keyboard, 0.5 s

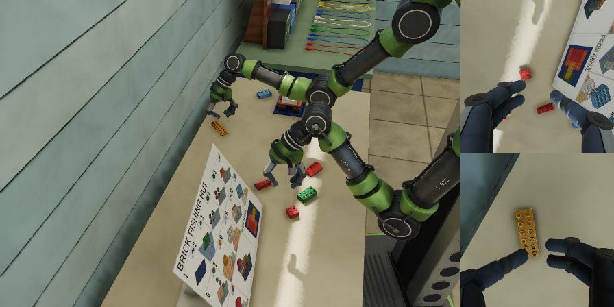R -69 927 1240, 1 100 0, 90 -1 44, 21, tips 0 -20 130, 12 19 131, -12 19 131. L 124 805 753, 1 100 0, -100 1 -1, 35, tips 0 27 145, 12 -25 147, -12 -25 147. Base. Camera 1724, -3 67 74, 100 4 0

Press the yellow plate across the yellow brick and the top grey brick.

R> a8 f16 s3 q1
